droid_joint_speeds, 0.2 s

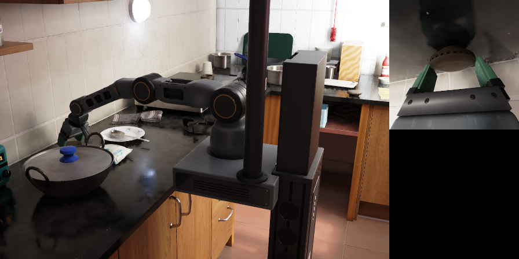R joints 5 82 33 -3 37 7, 783 -67 42, 47 -7 -88, 17 99 1, 82. Torso joints 581. Base. Camera -338 1231 672, 37 -87 -34, -92 -39 0

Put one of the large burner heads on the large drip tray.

[-0.06, -0.78, 0.94, 0.29, -0.15, -0.55, 0.24, 0.000, 0.000, 0.000, 0.00]
